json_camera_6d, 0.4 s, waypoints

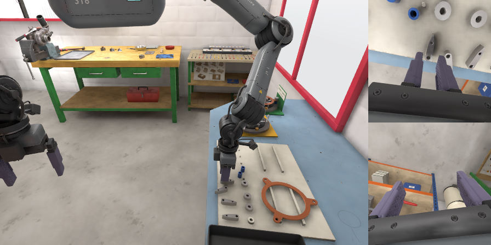R -358 124 486, 1 86 52, 95 -16 25, 94. L 151 195 753, 1 86 52, -9 51 -85, 26. Base. Camera 613, -1 -86 -52
{"right": {"position": [-0.358, 0.124, 0.486], "rotation": [-0.303, -0.491, 0.817, 0.953, -0.165, 0.254], "gripper": 0.094}, "left": {"position": [0.151, 0.195, 0.753], "rotation": [0.996, 0.037, -0.080, -0.088, 0.515, -0.853], "gripper": 0.026}, "base": [0.000, 0.000, 0.000]}

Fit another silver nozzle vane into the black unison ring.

{"right": {"position": [-0.358, 0.124, 0.486], "rotation": [-0.302, -0.491, 0.817, 0.953, -0.165, 0.254], "gripper": 0.094}, "left": {"position": [0.151, 0.215, 0.767], "rotation": [0.996, 0.037, -0.080, -0.088, 0.515, -0.853], "gripper": 0.026}, "base": [0.000, 0.000, 0.000]}
